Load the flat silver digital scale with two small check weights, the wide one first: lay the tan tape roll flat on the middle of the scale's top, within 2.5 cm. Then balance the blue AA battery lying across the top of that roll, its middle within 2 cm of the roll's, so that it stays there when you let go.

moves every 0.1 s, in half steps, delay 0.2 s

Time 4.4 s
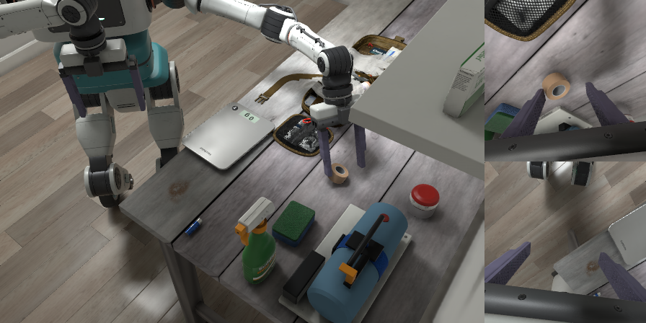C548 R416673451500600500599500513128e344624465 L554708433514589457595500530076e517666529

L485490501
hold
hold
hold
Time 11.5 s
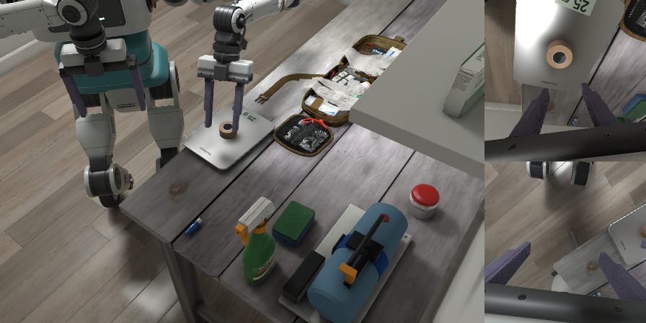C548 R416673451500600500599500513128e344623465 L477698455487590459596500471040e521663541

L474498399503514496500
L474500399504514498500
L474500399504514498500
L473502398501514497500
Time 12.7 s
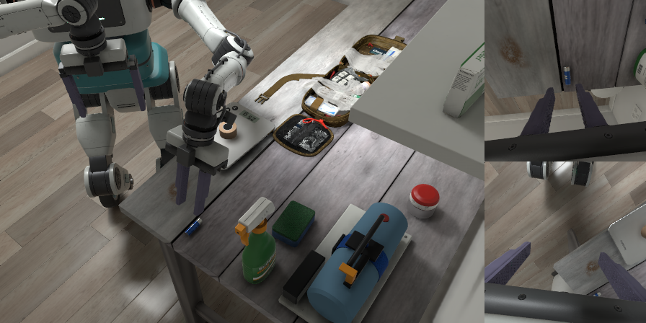C548 R416673451500600500599500513128e344623465 L461702398480595474581501441040e485663486

hold
L502500499
L502504499
L500520500
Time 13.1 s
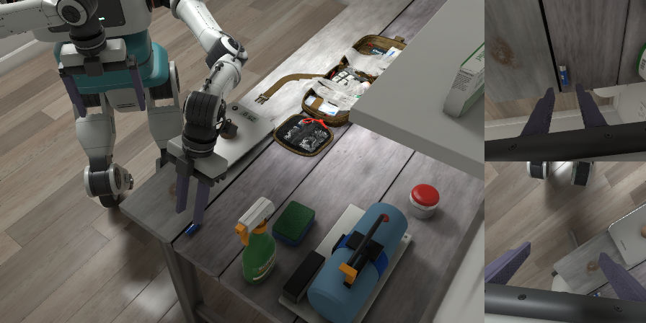C548 R416673451500600500599500513128e344623465 L461705396480595475579500438040e483663485

L500538500
L500546500
L500546500
L500536500
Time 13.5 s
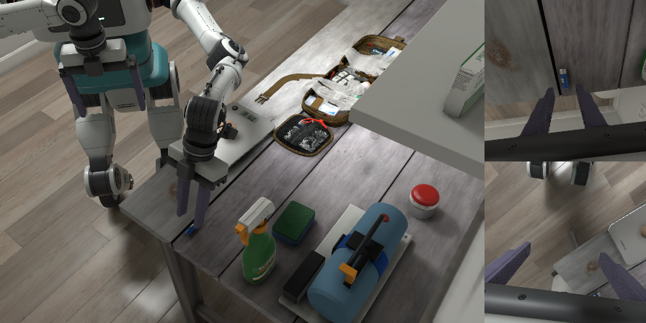C548 R416673451500600500599500513128e344624465 L461711396480595475579500438040e483666486

L500524500
L500510500
hold
L500500500
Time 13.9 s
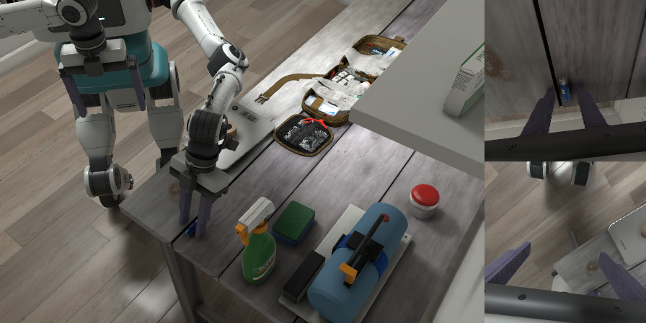C548 R416673451500600500599500513128e344624465 L461717396480595475579500438040e483669486

hold
L500500500500502500460
hold
L500500500500500500500
hold
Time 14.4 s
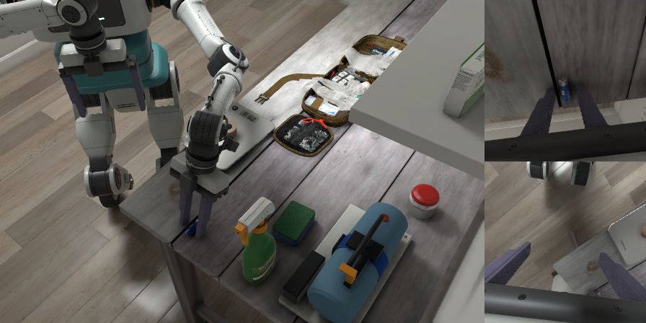C548 R416673451500600500599500513128e344624465 L461718396480595475579500438040e483669487

hold
L500500500
L500496500
L500476500
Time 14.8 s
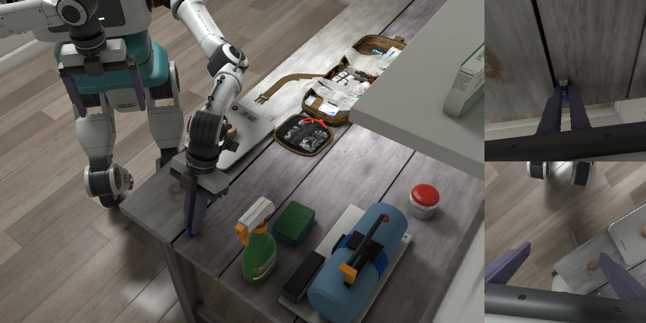C548 R416673451500600500599500513128e344624465 L461718396480595475579500438013e483669487

L501450502
L504428518
L510418540e536474516
L518428565
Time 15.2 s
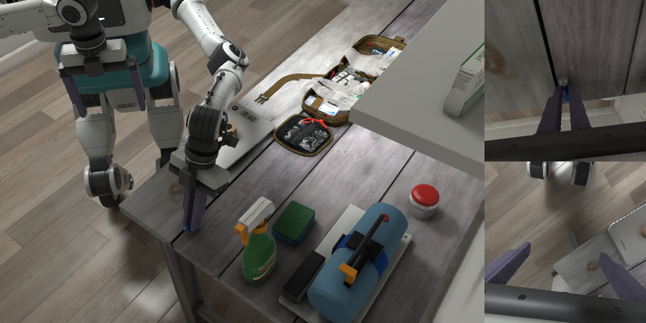C548 R416673451500600500599500513128e344624465 L461712396480595474578500438013e483667486

L521448585
L524470597
L525482603
L526492605
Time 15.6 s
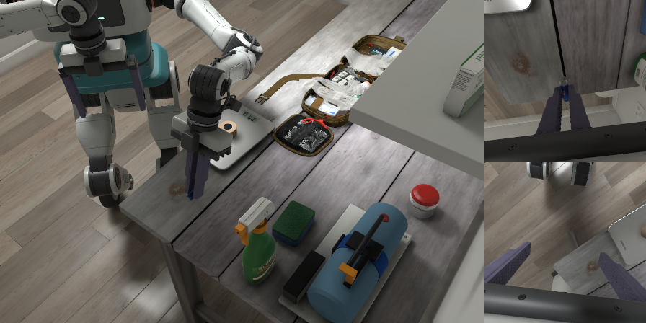C548 R416673451500600500599500513128e344623465 L465696412480594473579499438013e498666497

L526500605
L526502605
L526502605
L526504605
